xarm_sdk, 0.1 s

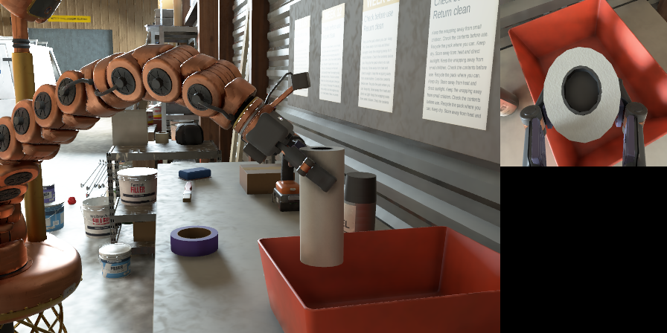R 886 103 242, 75 31 -59, 38 -93 0, 51. Camera 1208 -566 401, -56 81 -19, 82 57 1
arm.set_servo_cartesian([886.5, 103.0, 241.6, -179.7, -53.9, 21.9])
arm.set_gripper_position(455)

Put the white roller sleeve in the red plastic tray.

arm.set_servo_cartesian([899.3, 105.9, 191.4, -179.8, -54.0, 21.9])
arm.set_gripper_position(442)
